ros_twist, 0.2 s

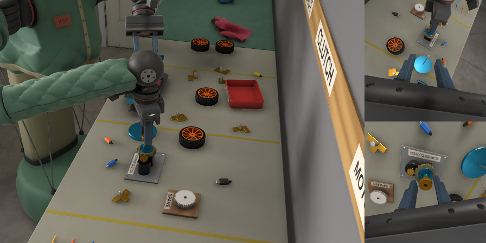R 799 -280 944, 0 0 -100, -83 56 0, 33. L 662 -130 1078, 52 -47 -72, -67 -75 0, 40. Camera 1427 -953 1646, -49 65 -58, 78 63 4

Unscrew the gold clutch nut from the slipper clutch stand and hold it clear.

right_twist: {linear: {x: 0.003, y: 0.005, z: 0.000}, angular: {x: 0.01, y: 0.03, z: -2.06}}
right_gripper: {position: 0.033}
left_twist: {linear: {x: 0.000, y: 0.000, z: 0.000}, angular: {x: 0.00, y: 0.00, z: 0.00}}
left_gripper: {position: 0.040}
